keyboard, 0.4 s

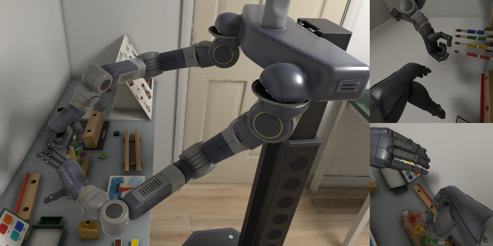R -323 616 771, -2 100 -4, -84 -4 -54, 11, tips 17 29 106, 17 65 108, 6 44 73, -10 41 65, -22 40 58. L -328 608 629, -92 34 17, 14 72 -68, 96, tips 15 12 123, 21 -106 124, 4 -106 125, -13 -107 122, -28 -104 102. Base. Camera 788, 4 54 84, 100 -7 0

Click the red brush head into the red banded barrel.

R> d45 r39 w24 z19 thumb -2 -11 1 index -1 10 1 ring 0 0 1 little 0 -1 2
